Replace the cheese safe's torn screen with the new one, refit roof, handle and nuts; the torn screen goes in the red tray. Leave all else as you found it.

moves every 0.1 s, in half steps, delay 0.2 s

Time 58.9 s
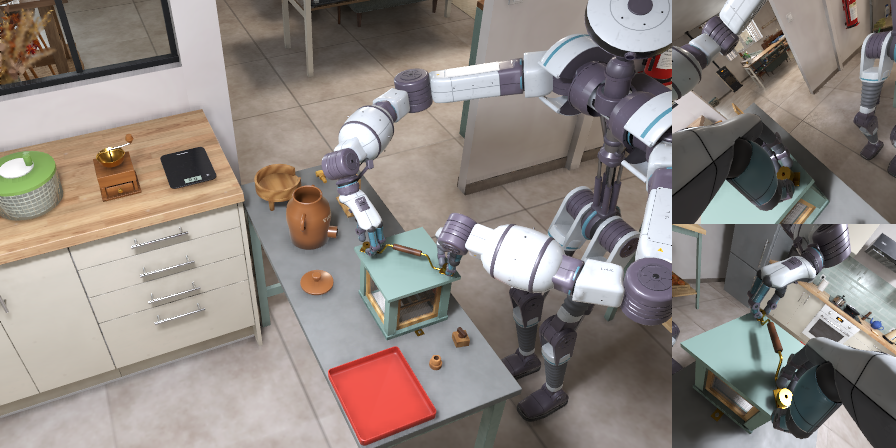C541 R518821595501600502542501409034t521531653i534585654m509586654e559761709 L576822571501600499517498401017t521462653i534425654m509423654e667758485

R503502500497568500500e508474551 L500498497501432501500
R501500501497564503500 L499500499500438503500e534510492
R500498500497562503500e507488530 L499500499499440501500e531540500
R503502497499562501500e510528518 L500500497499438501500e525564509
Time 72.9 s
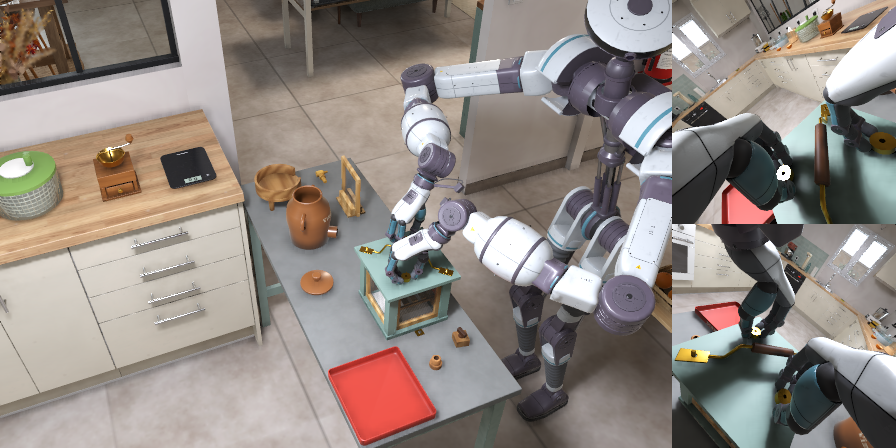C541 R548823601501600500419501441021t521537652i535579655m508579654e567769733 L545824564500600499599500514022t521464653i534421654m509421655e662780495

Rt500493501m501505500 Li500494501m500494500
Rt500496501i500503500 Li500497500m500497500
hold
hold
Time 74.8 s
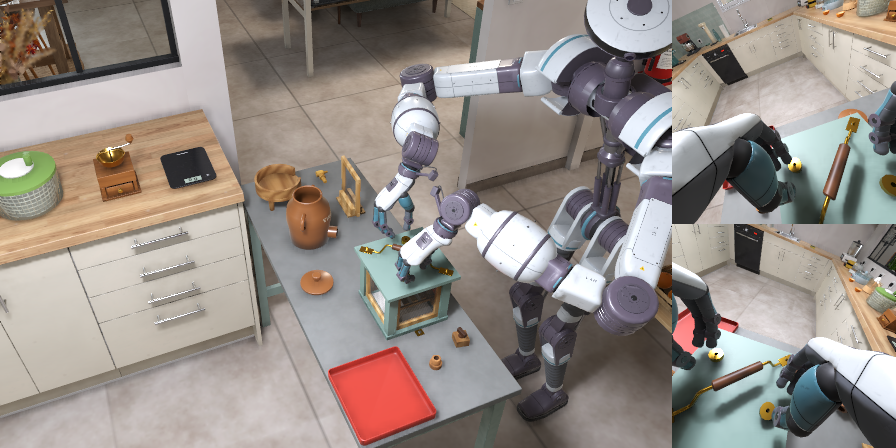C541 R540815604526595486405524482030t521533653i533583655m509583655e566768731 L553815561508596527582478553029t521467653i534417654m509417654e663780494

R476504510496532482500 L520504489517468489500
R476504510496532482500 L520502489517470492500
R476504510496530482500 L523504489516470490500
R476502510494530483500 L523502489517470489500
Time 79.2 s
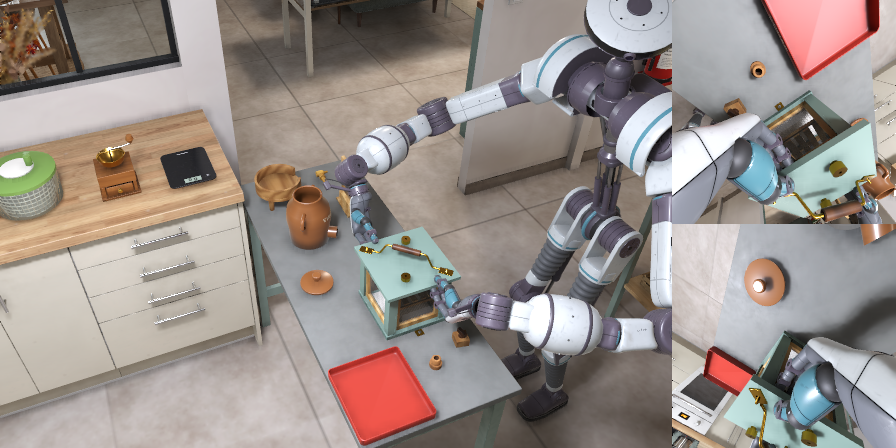C541 R523830604538500407501600500009t522542653i534571656m509572656e585802736 L568831560463500593499400500010t522459654i534428655m509428656e703813502

R503472500t501507497i499494498m500493497 L501472501t501489497i499503498m500506497e499486490
R501472501t501508497m499493497 L500474500
R500478500 L500478500i499505498m499507497
R499488501 Lt500492498
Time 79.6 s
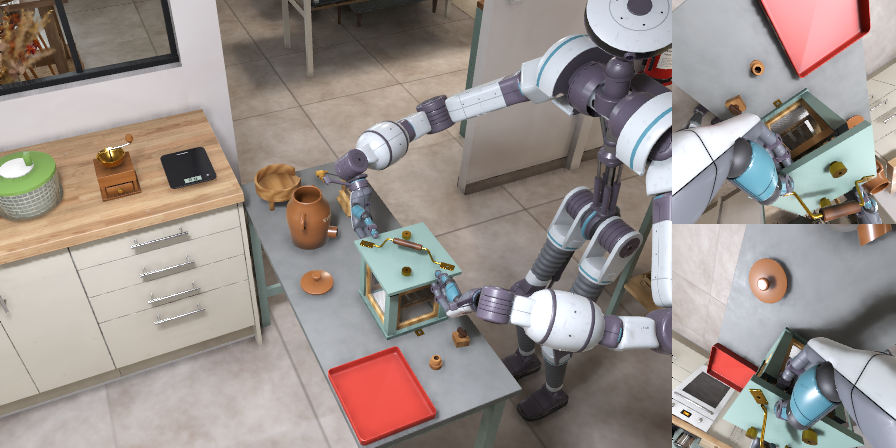C541 R524823603538500407501600500008t522543653i534571654m509572655e584800737 L568824560463500593499400500008t522456653i534428654m510427655e703810500

Re496492504 L500496500501500501500
R500498500
hold
hold
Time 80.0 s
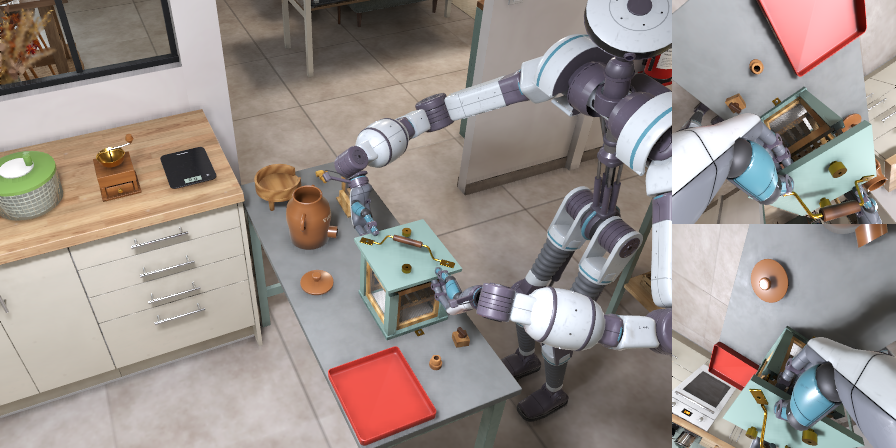C541 R523822603538500407501600500008t522543653i534571654m509572655e583798737 L568822561463500593500400500007t522456653i534428654m509428655e702809500

hold
R487500496 L489498494
R473500490 L473498490
R459500484 L459500484
R452502480 L453502481500500497500
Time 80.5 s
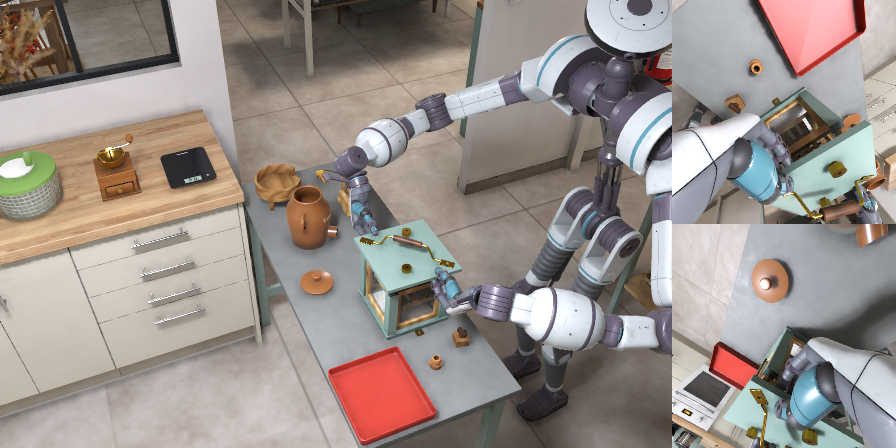C541 R523821603538500407501600500008t522543653i534571654m509572655e583798736 L567822560463500593500400500007t522456653i534428654m509428655e702810500

R452500480 L452498480
R452498480 L452496480
R455498480501500499500 L455498480
R458498477 L459498479
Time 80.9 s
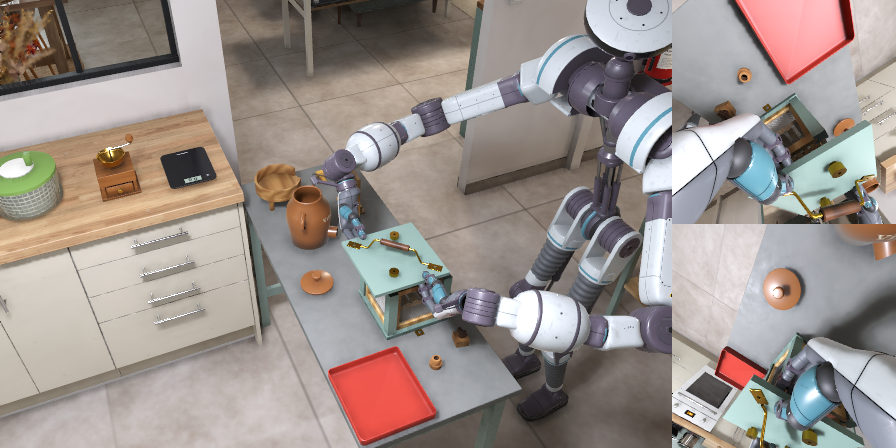C541 R513822599538499408501600500008t522543653i534571654m509571655e578797727 L557822556464500593499400499007t522456653i534428654m509428655e692810501

R472498472 L473498470
R490500465500502500500 L490500465
R507498462 L507500462
R514500463 L514502463
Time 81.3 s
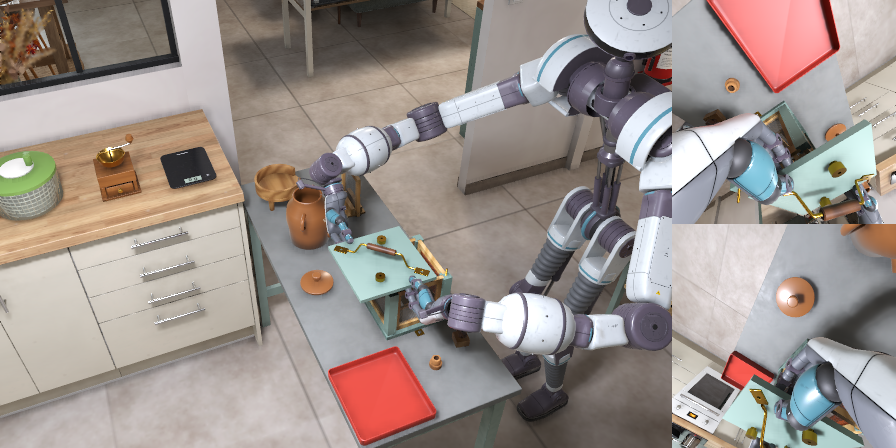C541 R504822593539499408502600500008t522543653i534571654m509571655e573795715 L548822550464500593499400500007t522456653i534428654m509428655e683808503

R514508475 L513508476
R507518487 L507518487
R501524496 L501524496
R499524499 L499524499
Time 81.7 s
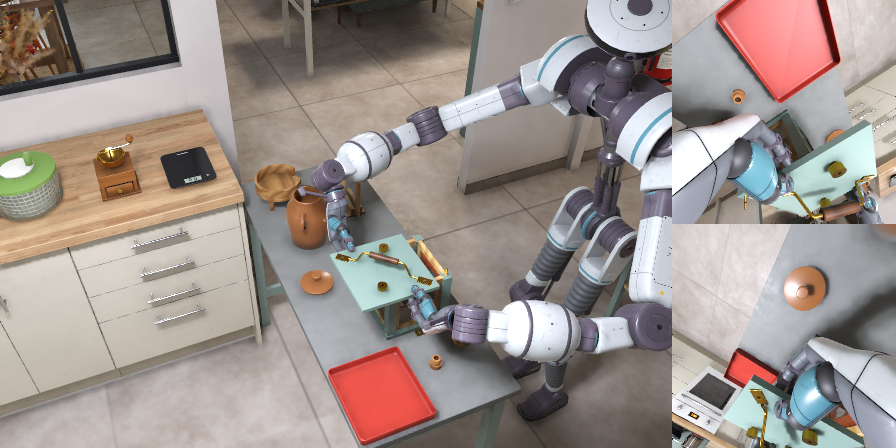C541 R506823586538500408502600501008t522543653i534571654m509571655e574797711 L551824543464500593499400500007t522456653i534428654m509428655e685808502

R500522500 L500522500
R503520500t500506499i499496499m500496499 L503518500t500494498i500503499m500505498
R503512500t500502500i500499500m500499500 L503512500t500498500i500501500m500502500
R501506501t500499500i500501500m500501500e499496501 Lt500501500i500499500m500499500
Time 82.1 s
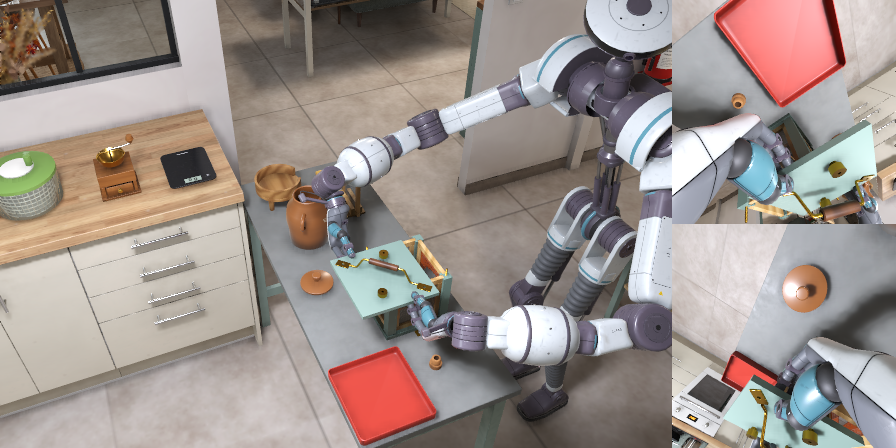C541 R506828586538499407502600500008t522543653i534571654m509571655e574798710 L550829543464500593499400500007t522456653i534428654m509428655e685809503

Re497494503 L499502501501500499500
R500502500m500500499 Lt500501500i500499500
Rt500498500i500501500m500500499 L501504501t500501500m500500499
R501500499t500496500i500503500m500503500 Lt500503500i500497500m500497500
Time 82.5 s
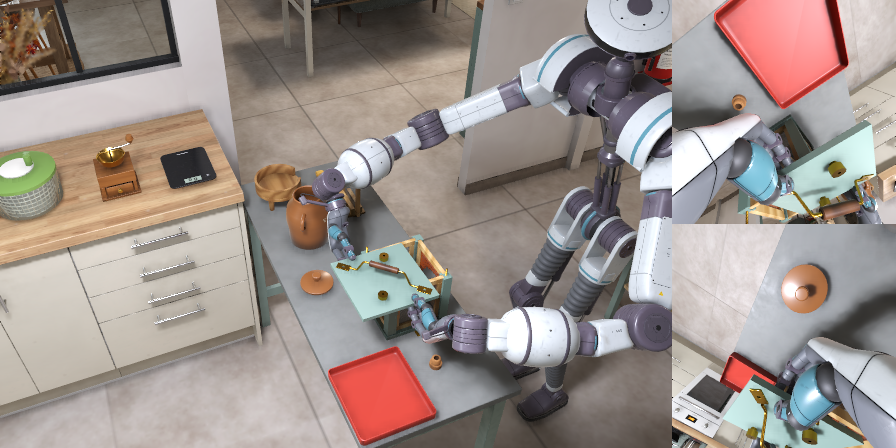C541 R506830586538499407502600500011t521542653i534573655m509574655e574798710 L550830543464500593498400499011t522457653i534426655m509425655e685809503

Rt500493500i500509500m500509500 Lt500507500i500493500m500492500
Rt500492500i500510500m500510500 Lt500509500i500491500m500491500
Ri500507500m500507500 Li500494500
Rt500498500m500502500 Lm500498500
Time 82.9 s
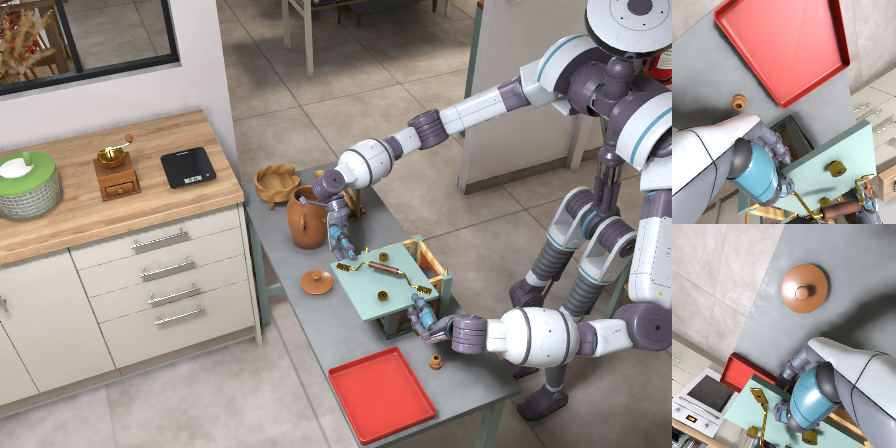C541 R506830586538499407502600500018t521538653i534576655m509577655e574798710 L551831543464500593498400499017t521460653i534423654m509422655e685809503

hold
L500500500497500500500
R500496503507500504500 L500498500492500497500
R499494504516500507500 L500494497484500496500
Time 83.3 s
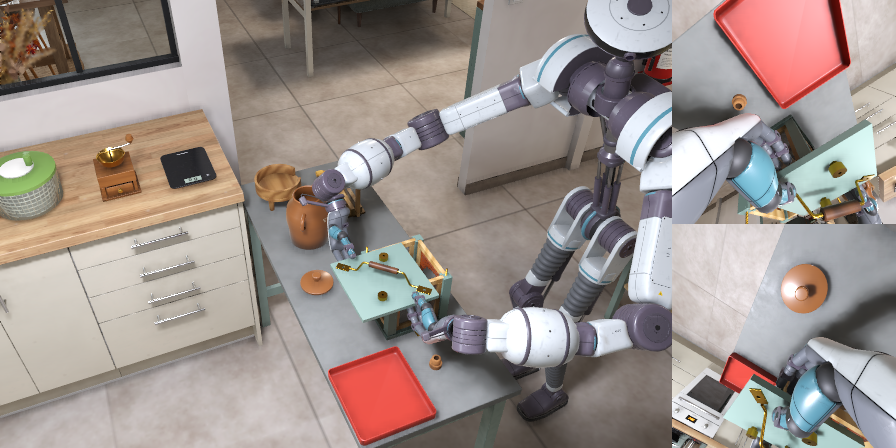C541 R506830586538499407502600500030t521533653i534583655m509583655e574799710 L551831543464500593498400499029t521467653i534417654m509417655e685809503

R497490506521500510500 L501490496476500493500
R497490506527498513500 L501490496470500490500
R497490508531498514500 L501490496469500489500
R496488507531500514500 L500490497469500489500
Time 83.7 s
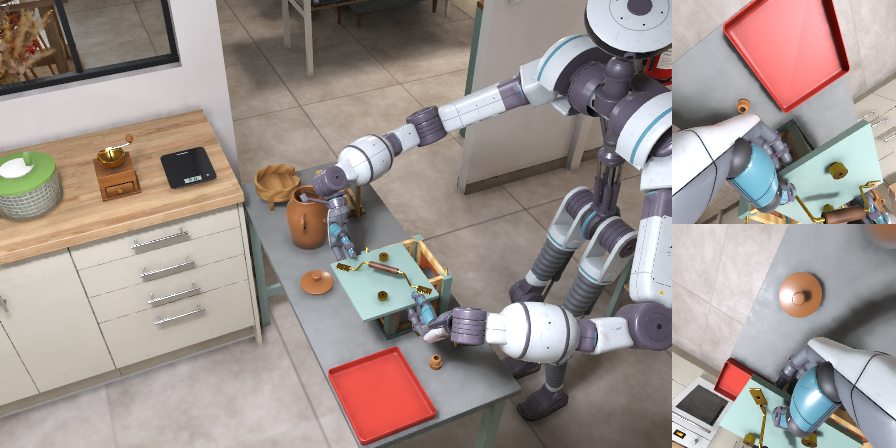C541 R506830587537513408496599513030t521533653i534583655m509583655e571793712 L551830542464514592494401513029t521467653i534417654m509417655e684804500

R497490506531500514500 L500490497469500489500
R499490504530500513500 L500490497469500489500
R497488503530500513500 L501488496470502487500
R497490503530500513500 L501490496470502487500
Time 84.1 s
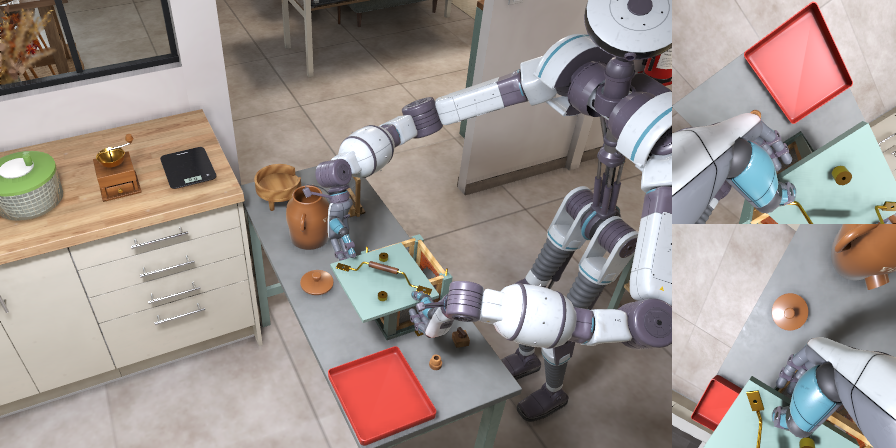C541 R505829588535538414486593535030t521533653i534583655m509583655e567785711 L551829541466538586486408536029t521467653i534417654m509417655e680797496

R499492501524498510500e482466484 L499492499476500490500
R500494500516498507500t500501501i500498500m500498500e487474490 L500492500483500494500t500498500i500501500m500502500
R497486506511492509500t500502500m500499500 L503480494487508499500t500497500m500502499
R494470514507484513500t501506499i499496499m500497499 L501458490487516504500t501494499i499503500m500503499
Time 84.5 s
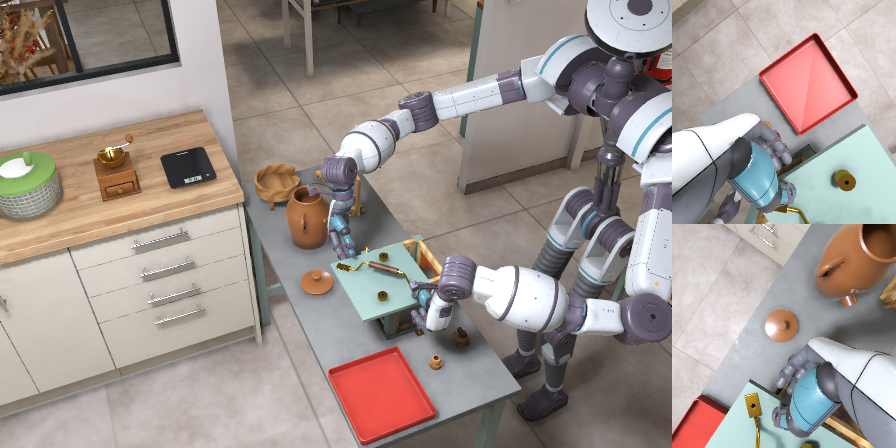C541 R505828589532555423479584551030t521533653i534583655m509583655e564779708 L551828540469556577480417552029t521467653i534417654m509417655e675793496

R493466527506478517500t500501500i500499500m500499500 L506448492484522507500t500499500i499500500m500501500e493464484
R496470538507474518500 L508450500483526508500t500498500i500501500m500502500e496464484
R496472552506472520500 L507458513482528510500t500502500m500500501
R500480565506470520500 L506468523482530510500t500502500
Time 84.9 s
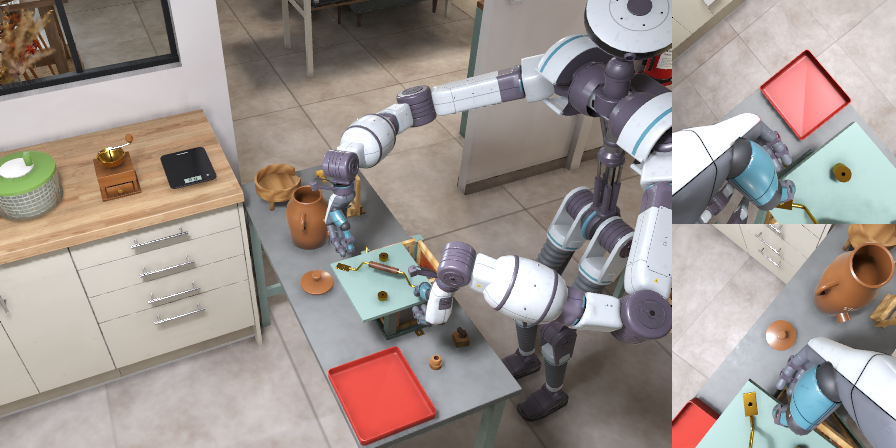C541 R504823594535564431463577553024t522536653i534580654m509581654e562773712 L553820538477564573490424564023t522463653i533419654m509419654e673786493

R502492576507470521500 L507482535482530510500m500499500
R501492581507470521500 L507486541482528510500
R502492582506472520500 L508490542482528510500
R505494582506472520500e519480576 L508492542482528510500
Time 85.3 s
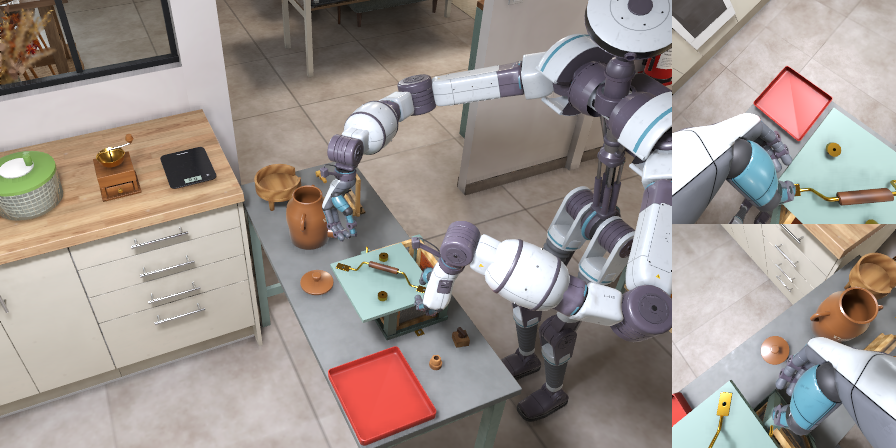C541 R504819609538573443440566545025t521535653i534581655m509581655e565769726 L555814544488573567511434574025t522465653i534419654m509419655e671783492

R505494582507470521500 L507490544482528510500
R504492581508470520500 L508490545482530510500
R504492581507472518500 L508490545483530511500
R505494582506472520500 L510492544482528510500
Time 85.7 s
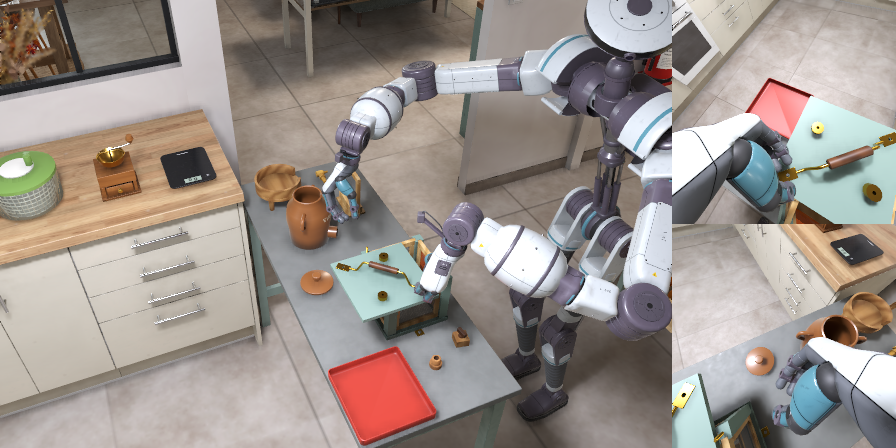C541 R505818628536582455422553533025t521535653i534581655m509581655e570765742 L557813553496581558532446578025t522465653i534419654m509419654e668782492

R505496582506470520500 L510492544482528510500
R505494582507470521500e541474572 L508490545482528510500
R505494582507472521500 L510490544482528510500
R507494581506472520500 L510492544482530510500
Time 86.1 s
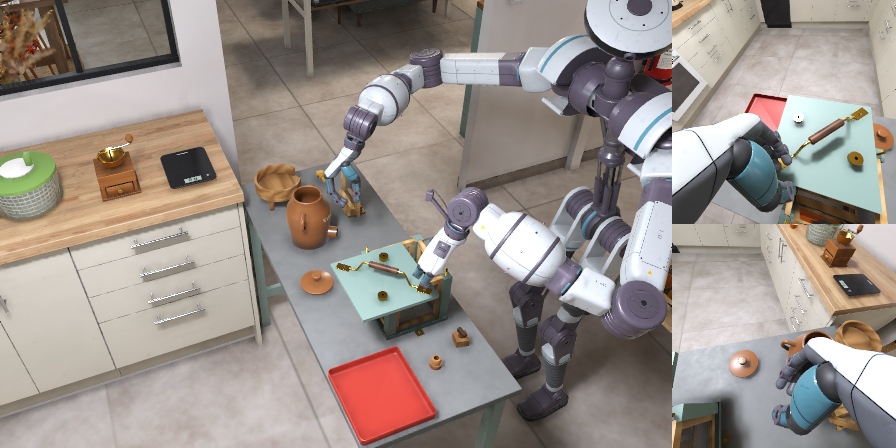C541 R505817644533588466410540519025t521535653i534581655m509581655e576763755 L559811561500588548550459576025t522465653i534419654m509419654e666781493

R508498582507472518500 L510494544482530510500e484488501
R507498583506472520500 L510492544482528510500
R504500589506470520500 L511496545483528508500
R505506596506472520500 L512504550483528508500
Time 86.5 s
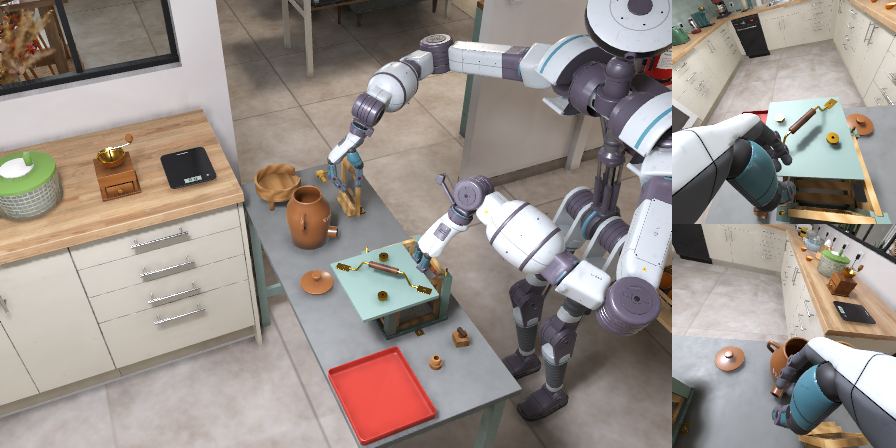C541 R507816665523595479403523498025t521535653i534581655m509581655e590756774 L562810571502595532571476566025t522465653i534419654m509419654e662778494

R508512599506474520500 L512514550482528510500
R507518600506476517500 L514526554482528510500
R505526596504478516500 L515540555484528510500
R505530588504482513500 L515550552486524508500e491518514
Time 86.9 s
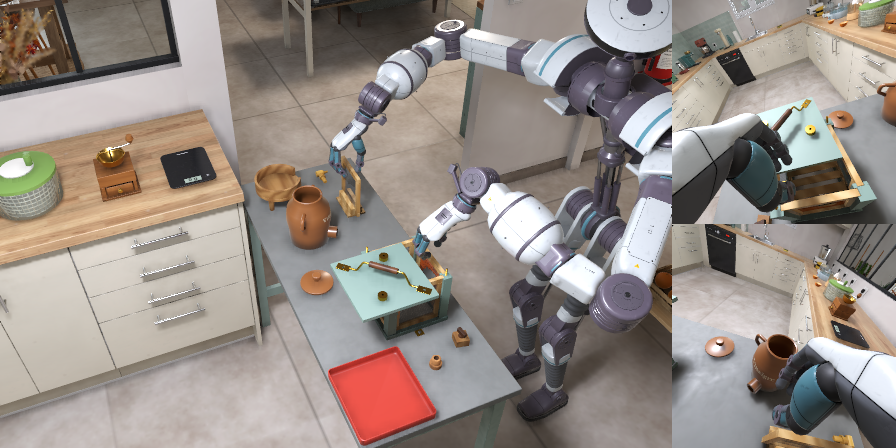C541 R507818684513598487403510480025t521535653i534581655m509581655e601751785 L564811580501598520584488553025t522465653i534419654m509419654e659779496

R504524566503488508500 L513544538489516506500
R501516544501492504500 L508532525493510504500
R500510520 L504518513499506501500
hold
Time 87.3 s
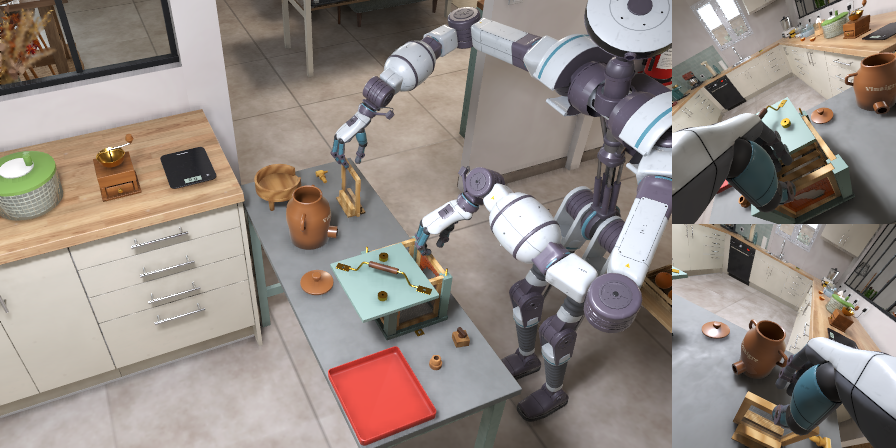C541 R508823703504600491406501467025t521535653i534581655m509581655e613745794 L567820590497600509592499539025t522465653i534419654m509419654e657783499

hold
R500500500
L500502500
hold
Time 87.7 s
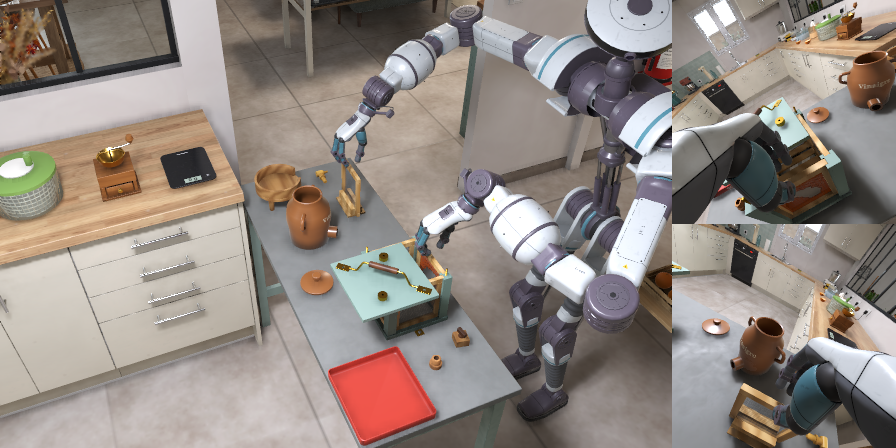C541 R508824705504600492406501465025t521535653i534581655m509581655e614744795 L567822591497600508593500536025t522465653i534419654m509419654e657784500

R500502500 L500502500
R497514503499500501500 L499514496499498499500
R496528504 L499530493
R496534504 L499536496
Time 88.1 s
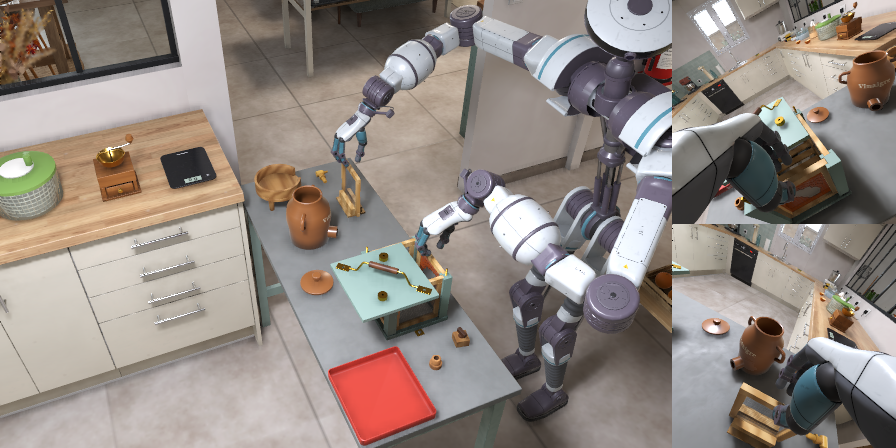C541 R508825705504600491406501465025t521535653i534581655m509581655e614745795 L567823591497600508593500536025t522465653i534419654m509419654e657784500

R499530501 L499534496499498501500
R500526500 L500530497
R501524501 L503526500e504506499
R501516501 L501516501
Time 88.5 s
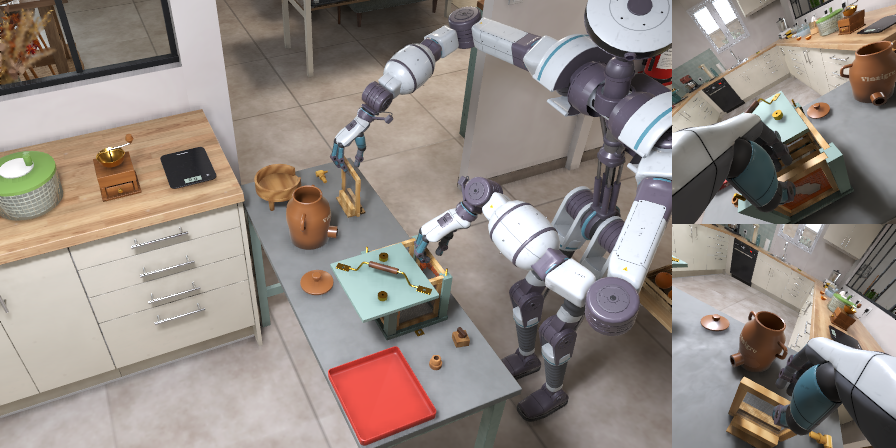C541 R507831706504600491406500465025t521535653i534581655m509581655e613746794 L567829590497600507593500538025t522465653i534419654m509419654e659787500

hold
hold
Rt500502500i500498500m500498500 Lt500499500i500501500m500502500
Rt500505500i500494500m500495500 Lt500496500i500505500m500505500
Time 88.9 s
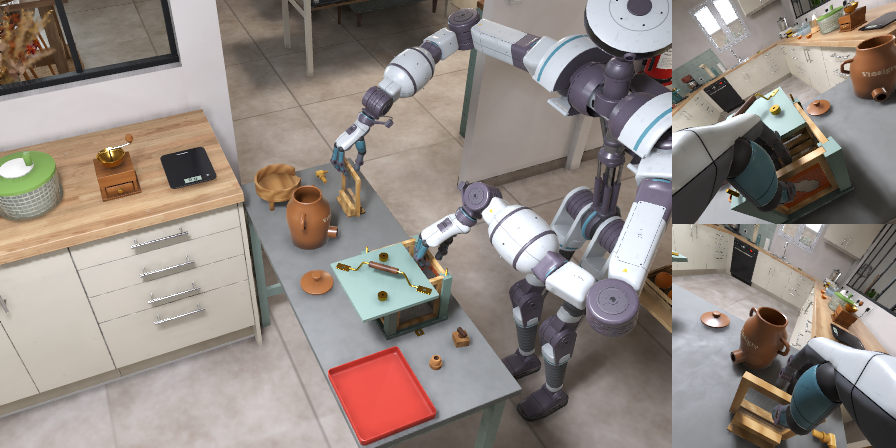C541 R507834706503600491406500465025t521535653i534581655m509581655e613747794 L567833590497600507593500538025t522465653i534419654m509419654e659788500

Rm500495500 Lm500505500
Rt500505500i500494500m500495500 Lt500496500i500505500m500505500
Rt500504500i500494500m500495500 Lt500497500i500505500m500505500
Rt500504500i500494500m500495500 Lt500497500i500505500m500505500
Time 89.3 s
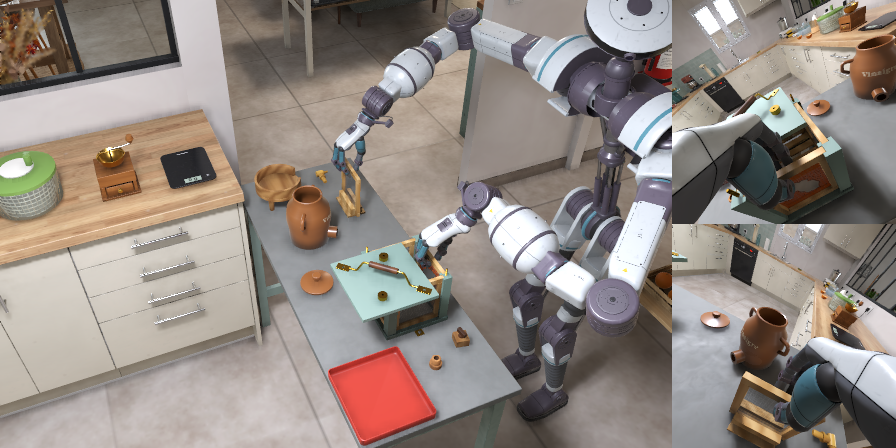C541 R507834706503600491406500465016t522539653i534576655m509576655e613747794 L567833590497600507593500538017t522462653i534424655m509424655e659788500

Rt500504500i500494500m500495500 Lt500497500i500505500m500505500
Rt499500500i500499500m500495500 L500500500t500497501i500500499m500500499
Rt501509497i499495498m500497498 Lt499497500i500499499m500499499
Rt502518494i498491496m500494496 Lt500496499i499504499m500504499
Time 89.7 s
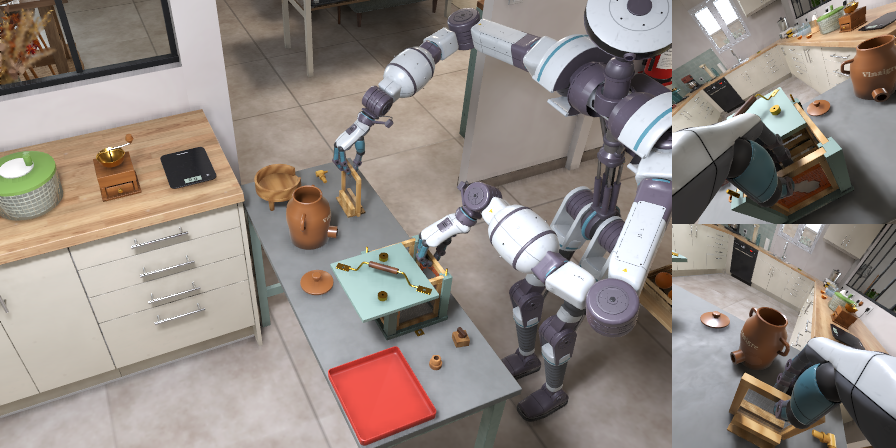C541 R507834706503600491406500465009t521541654i534570656m509571655e613747794 L567833590497600507593500538010t522458653i534428655m509428655e659788500

Rt503526490i497488495m499491494 Lt501489496i498509498m499509497
Rt502524491 Lt502481493i498513496m499513495
Lt502479492i498513496m499512494
Rt503523492i498487495m499490495 Lt502478492m499512495
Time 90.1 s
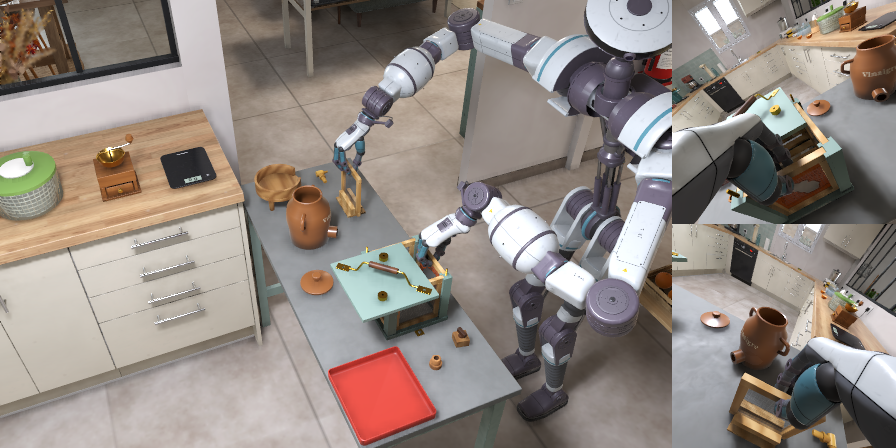C541 R507834706503600491406500465006t521544653i534570655m509571654e613747794 L567833590497600507593500538007t522457653i533429655m509429655e659788500

hold
hold
hold
R500482500 L501478501
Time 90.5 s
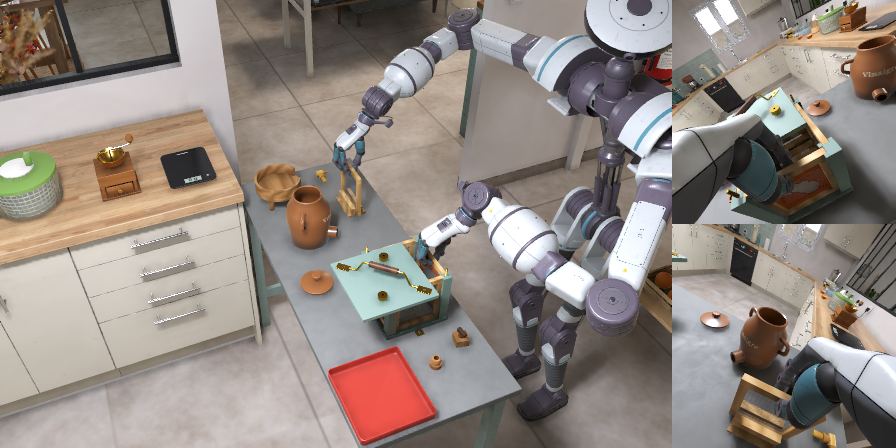C541 R507834706503600491406500465006t521544653i534570655m508571654e613747794 L567833590497600507593500538006t522457653i534430655m509430655e659788500

R500464500 L501456501
R500450500 L501432501
R503450500 L503424500e480464494
R507450490 L501418501e477458494
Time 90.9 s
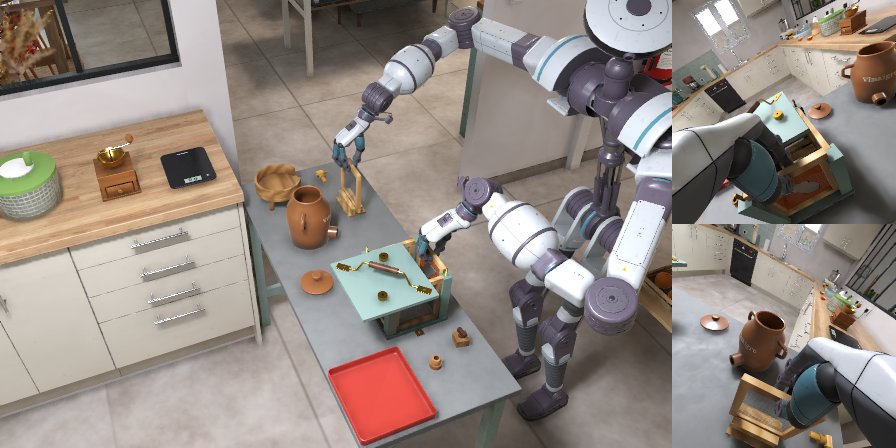C541 R507829706503600491406500465006t521544653i534570655m508571654e613746794 L567827590497600507593500538006t522457653i534430655m509430655e658787500

R514452475499500501500 L501416501e476460496
R529454452 L500418500e476462498
R540454432500498503500 L500418500e475462500
R546452421499498504500 L500416500e475460500
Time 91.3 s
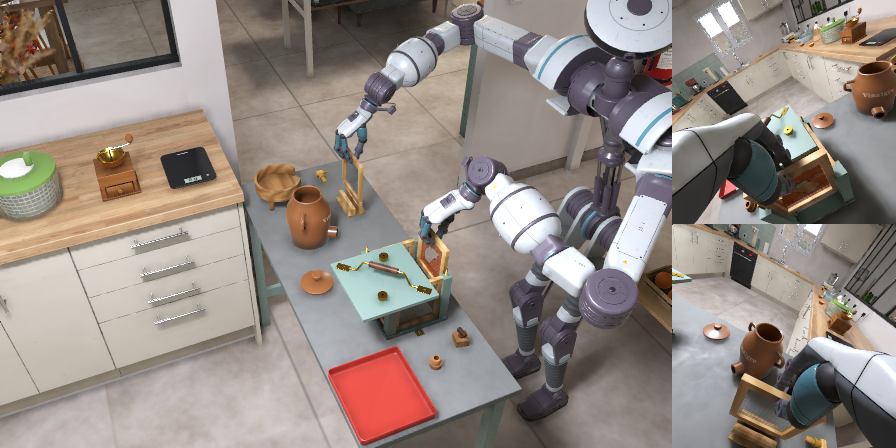C541 R511818701503599490406499465006t521544653i534570655m508571654e615743795 L567807590497600507593500538006t522457653i534430655m509430655e653777499

R548454421499500504500 L500420500e476460501
R546452421499500504500 L499418501e475458503
R546452421 L499418501e475458503
R547456422500498503500e468506479 L499420501e475458503
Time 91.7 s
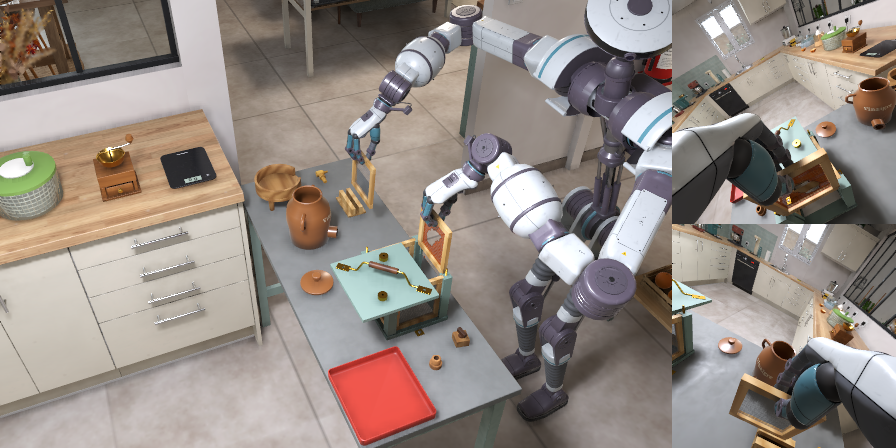C541 R519808685499599490406496465006t521544653i534570655m508571654e613744794 L567791590496600507593501538006t522457653i534430655m509430655e649770499

R546454421499498504500 L496422496e482438496
R546452421 L487436473499500501500e504426479
R547456420500498503500 L476456448499500504500e527448470
R548456418500498503500 L468478422499500504500e545482466
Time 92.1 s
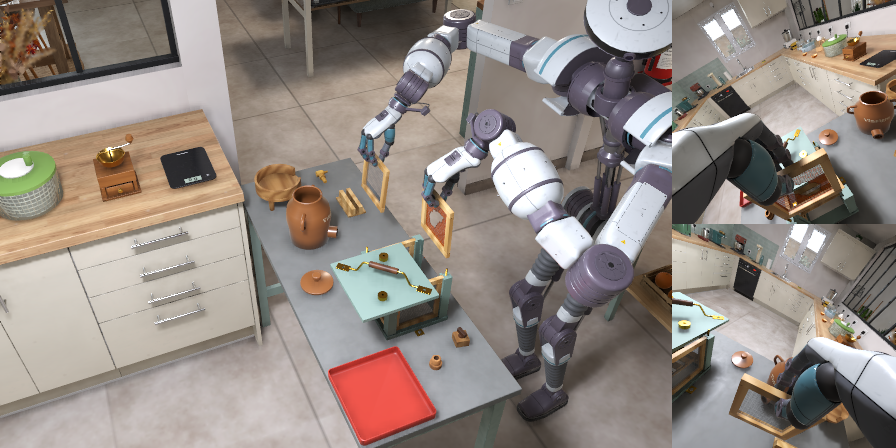C541 R529798668496599489407493464006t521544653i534570655m508571654e606745790 L566774590496600507593501538006t522457653i534430655m509430655e644759499

R547454417499500504500 L458492406499500507500e555498465
R547460417499500504500 L455500401497500508500e557502466
R548466418500498503500 L455502401497500508500e551510472
R548468418500498503500 L455500404497500508500e545518478
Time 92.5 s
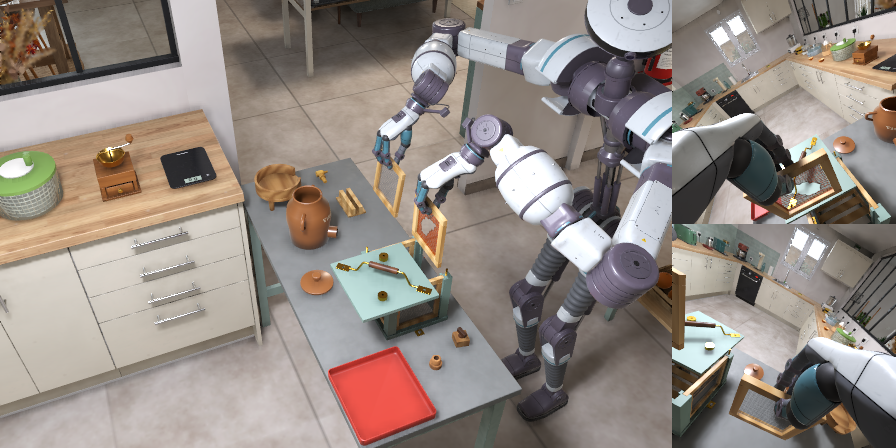C541 R541787648493599488407489464006t521544653i534570655m508571654e592750778 L557770570492600505592505538006t522457653i534430655m509430655e655753490

R548474415500498503500 L457500402497500508500
R551480413499498504500 L457500402497500508500
R551484413499500504500 L455500401496500510500
R551488413501500504500e438514395 L457500402496500510500
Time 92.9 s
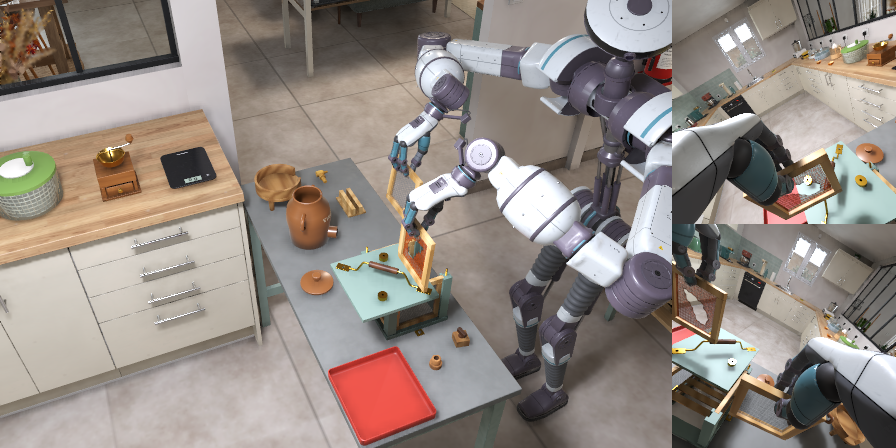C541 R550782632491599488408487463006t521544653i534570655m508571654e581753765 L548770551488599503592510537006t522457653i534430655m509430655e662755487

R550492411501498504500e443510391 L457502402497498508500
R551492410499498504500e450510387 L455504404497498508500
R551498413499498504500e455514384 L457514405496500510500t503478492
R550496417e462510385 L459528411494500514500
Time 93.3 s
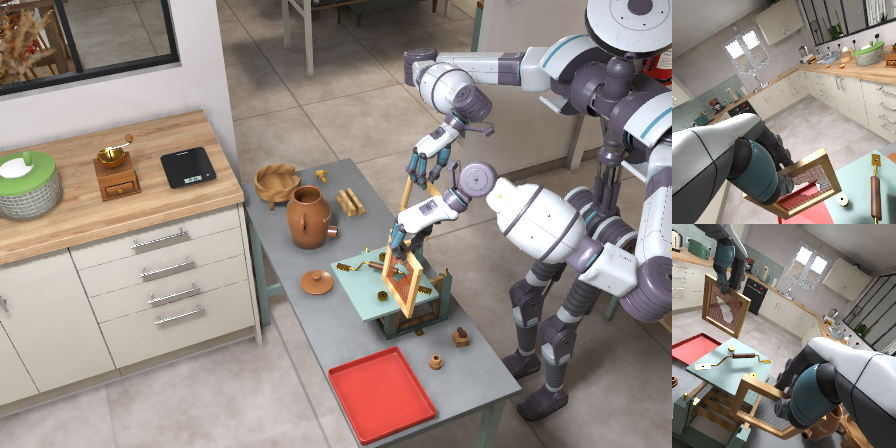C541 R561779612488598488409484462006t521544653i534570655m508571654e568757742 L538770529482598501591516537006t522457653i534430655m509430655e668755484

R544498425500500503500e472506395 L464548418494500517500
R531502446499500504500e485506428 L472570432491500520500
R520508472 L480590449490500521500
R509506492 L487604467491500523500
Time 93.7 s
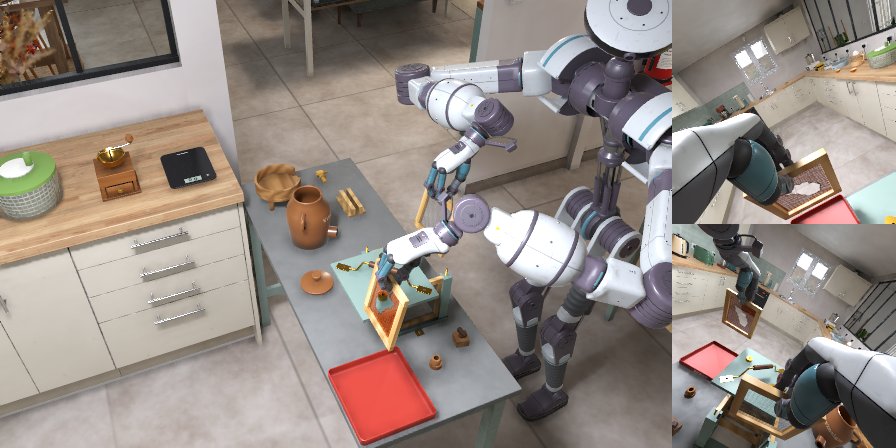C541 R572779593485598487410481462006t521544653i534570655m508571654e559759714 L528780508471596497589528536006t522457653i534430655m509430655e674760483

L490604479493500521500e537558503
L493608484493500518500e530556507
L496612487494500514500e523560514
L496608490496500510500e515558518
